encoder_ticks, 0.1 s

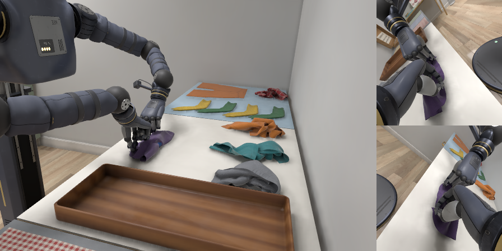R joints 54 35 -83 110 69 -50 -19, 390 7 13, 0 3 -100, 3 100 3, 0, tips 16 41 122, 17 54 124, 7 45 63, -10 42 56, -22 42 51. L joints 55 54 -83 112 89 -46 -44, 392 118 14, 0 -3 -100, 2 100 -3, 0, tips 15 -40 123, 17 -54 124, 7 -45 63, -10 -42 56, -22 -41 51. Torso joints 658. Base. Camera 781 -744 401, -25 91 -34, 96 28 4
2661,2442,1106,3294,2836,1483,1834,0,16,41,122,17,54,124,7,45,63,-10,42,56,-22,42,51,2672,2663,1102,3328,3056,1521,1550,0,15,-40,123,17,-54,124,7,-45,63,-10,-42,56,-22,-41,51,658,0,0,2048

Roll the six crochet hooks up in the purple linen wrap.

2662,2442,1107,3294,2838,1482,1833,0,17,51,118,19,42,119,7,45,63,-10,42,56,-22,42,51,2673,2664,1103,3329,3058,1519,1550,0,17,-52,118,19,-43,119,7,-45,63,-10,-42,56,-21,-41,51,657,0,0,2048
